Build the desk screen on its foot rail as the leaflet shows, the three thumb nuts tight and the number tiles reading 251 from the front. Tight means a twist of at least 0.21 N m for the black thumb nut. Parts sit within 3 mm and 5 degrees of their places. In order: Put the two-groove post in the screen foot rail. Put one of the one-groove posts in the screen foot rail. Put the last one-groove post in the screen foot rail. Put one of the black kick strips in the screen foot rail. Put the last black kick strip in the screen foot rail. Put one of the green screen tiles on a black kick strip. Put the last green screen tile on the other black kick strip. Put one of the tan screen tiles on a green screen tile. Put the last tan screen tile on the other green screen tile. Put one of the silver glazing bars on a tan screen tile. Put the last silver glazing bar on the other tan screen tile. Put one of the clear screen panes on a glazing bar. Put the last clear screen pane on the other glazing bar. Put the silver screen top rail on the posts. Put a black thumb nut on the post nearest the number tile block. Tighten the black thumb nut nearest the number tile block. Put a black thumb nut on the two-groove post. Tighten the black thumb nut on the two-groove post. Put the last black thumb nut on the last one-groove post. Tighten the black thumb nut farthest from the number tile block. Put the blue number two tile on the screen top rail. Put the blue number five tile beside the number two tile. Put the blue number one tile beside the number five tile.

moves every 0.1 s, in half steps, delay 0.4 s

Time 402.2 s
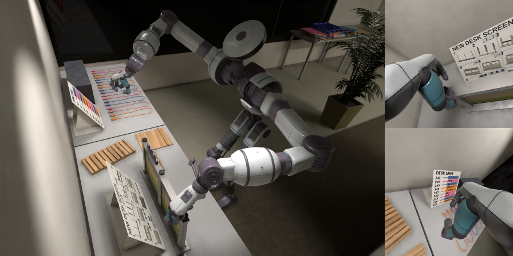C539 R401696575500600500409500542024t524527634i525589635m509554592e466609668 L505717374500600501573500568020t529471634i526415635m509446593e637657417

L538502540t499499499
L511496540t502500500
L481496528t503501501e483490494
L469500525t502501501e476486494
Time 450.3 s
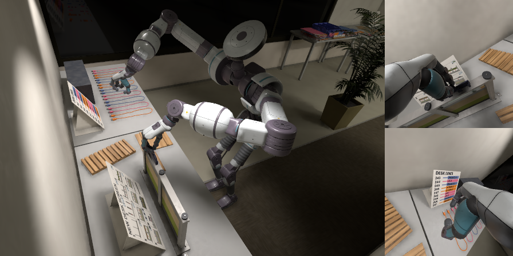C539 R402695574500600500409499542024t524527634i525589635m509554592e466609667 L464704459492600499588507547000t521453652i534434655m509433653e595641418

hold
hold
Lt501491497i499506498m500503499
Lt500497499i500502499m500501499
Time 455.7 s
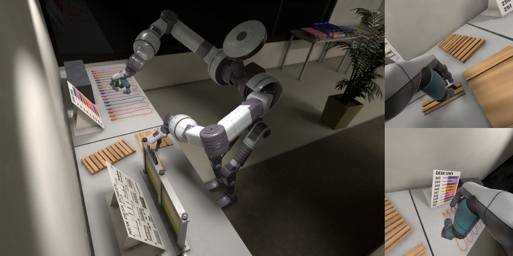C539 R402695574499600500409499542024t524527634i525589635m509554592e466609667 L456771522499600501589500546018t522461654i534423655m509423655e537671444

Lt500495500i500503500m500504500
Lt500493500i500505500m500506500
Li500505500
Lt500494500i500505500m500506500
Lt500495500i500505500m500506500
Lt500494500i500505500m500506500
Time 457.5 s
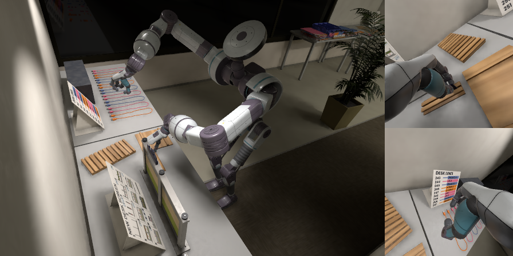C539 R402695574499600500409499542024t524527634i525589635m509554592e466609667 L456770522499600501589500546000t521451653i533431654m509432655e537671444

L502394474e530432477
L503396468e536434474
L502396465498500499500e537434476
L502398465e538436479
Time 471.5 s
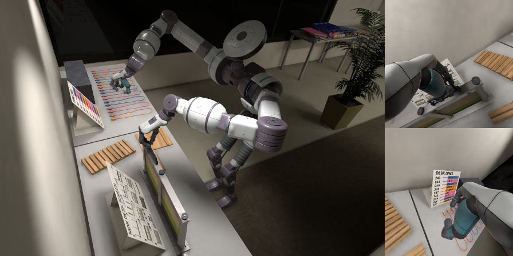C539 R402695574499600500409499542024t524527634i525589635m509554592e466609667 L459702467497600500589503546000t521451653i534432654m508433654e584639421

L500504500
hold
hold
L500502500t500490497i499505499m500506498
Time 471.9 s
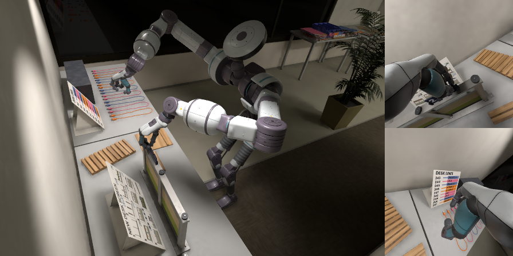C539 R402695574499600500409499542024t524527634i525589635m509554592e466609667 L459706468497600500589503545000t521452653i533432654m508433654e584639421

Lt500496499i500502499m500502499
Lt500501500i500500499m500499500
Li500499500
Li500499500m500499500
Lt500500499i500499500m500498500
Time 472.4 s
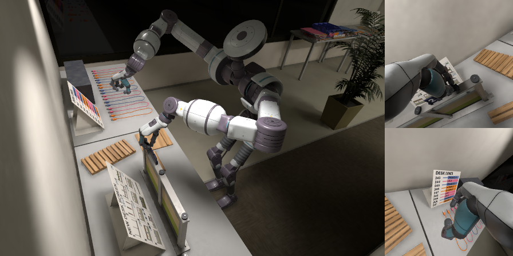C539 R402695574499600500409499542024t524527634i525589635m509554592e466609667 L460706468497600500589503546000t521452653i534432654m509433655e584639421

Lt500503500i500497500m500496500
Lt500508499i500493500m500491500
Lt500508500i500493500
Lt500505500
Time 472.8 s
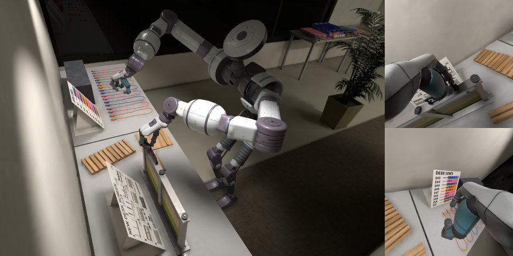C539 R402695574499600500409499542024t524527634i525589635m509554592e466609667 L460706468497600500589503546003t521454654i534430654m508432654e584639421

hold
Li500500501
hold
hold
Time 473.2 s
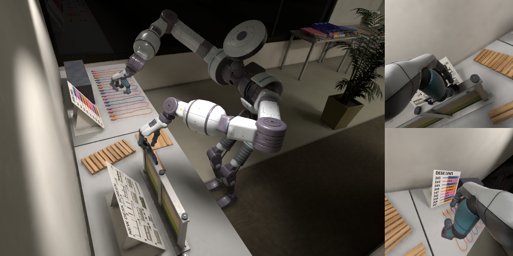C539 R402695574499600500409499542024t524527634i525589635m509554592e466609667 L459706468497600500589503546018t521461653i534423654m508423654e584639421

L506462505t500499500
L514426512m501500500
L533410528e520458506
L552428543
L566438552
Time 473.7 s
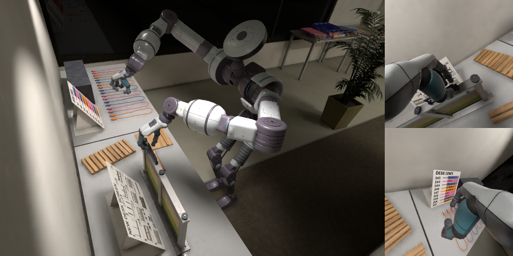C539 R401695574500600500409499542024t524527634i525589635m509554592e466609667 L460704468497600500589503546019t521462653i534423655m508422654e585639421

L567444553
L566444555e524466506
L561450552e518464509
L540466536499500497500
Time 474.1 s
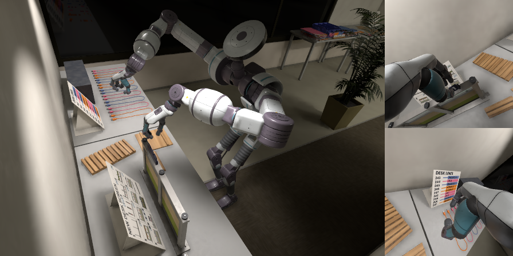C539 R402695575500600500409500542024t524527634i525589635m509554592e466609667 L469689475496600500589503546018t521461653i534423655m509422654e590632421

L517488515
hold
L497502496
hold
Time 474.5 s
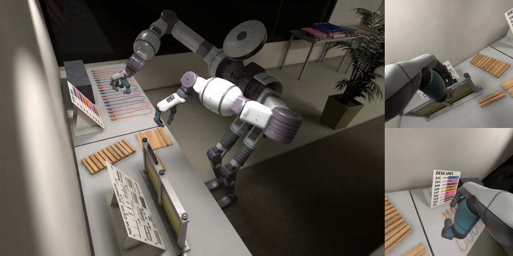C539 R402695574500600500409499542024t524527634i525589635m509554592e466609667 L480679485496600500589504546018t521461653i534423655m509422654e594626422

hold
hold
hold
hold
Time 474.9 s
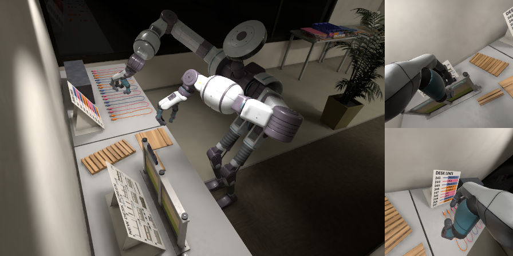C539 R401695574500600500409499542024t524527634i525589635m509554592e466609667 L480679485497600500589503546018t521461653i534423655m509422654e594626422

hold
hold
hold
hold
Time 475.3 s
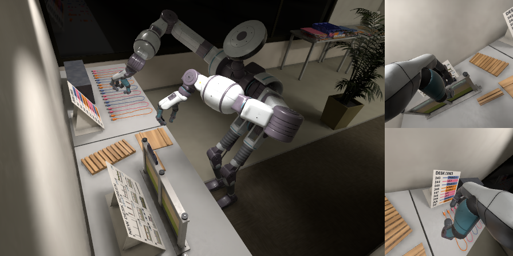C539 R402695574499600500409499542024t524527634i525589635m509554592e466609667 L481679485497600500589503546018t521461653i534423655m509422654e594626422

hold
hold
hold
hold
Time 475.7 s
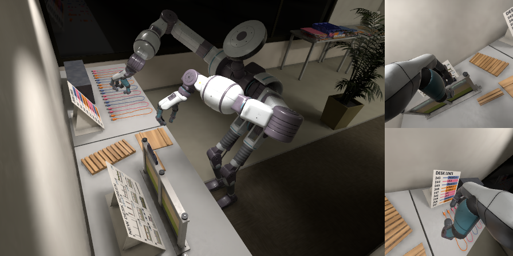C539 R402695574499600500409499542024t524527634i525589635m509554592e466609667 L480679485497600500589503546018t521461653i534423655m509422654e594626422

hold
hold
hold
hold
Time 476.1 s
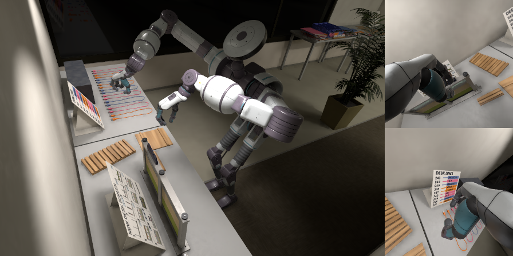C539 R402695574499600500409499542024t524527634i525589635m509554592e466609667 L480679485497600500589503546018t521461653i534423655m509422654e594626422

done
